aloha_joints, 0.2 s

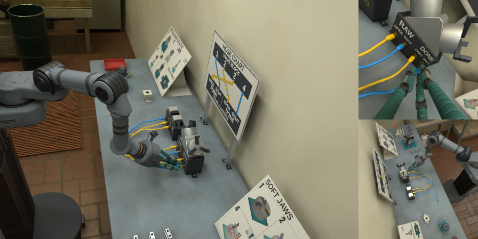R joints 20 26 68 111 -31 -61 106, 664 -279 58, 80 1 -60, 60 2 80, 16. Torso joints 877. Base. Camera 325 -1077 1025, 29 72 -63, 95 -29 11
[0.353, 0.449, 1.190, 1.942, -0.534, -1.073, 1.858, 0.13, 0.877, 0.000, 0.000, 0.000]

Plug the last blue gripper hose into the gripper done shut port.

[0.354, 0.435, 1.194, 1.917, -0.541, -1.056, 1.872, 0.00, 0.877, 0.000, 0.000, 0.000]
